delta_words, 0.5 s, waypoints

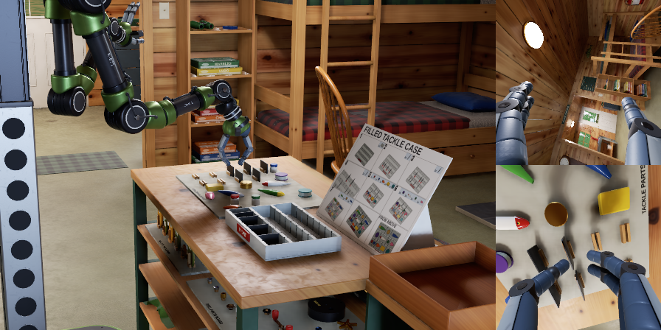R -38 639 2410, -6 100 -2, -98 -6 -17, 26, tips 0 -22 145, 12 21 146, -12 21 146. L -421 240 2962, 35 -29 89, 10 96 27, 126, tips 0 75 145, 12 -74 147, -12 -74 147. Base. Camera 718, 0 26 97, 100 -1 0

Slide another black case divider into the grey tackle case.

R left 14 down 11 away 84 tipaway 1 ccw 11t500500500i500500500m500501500 L right 0i500500500m500500500 B500500500
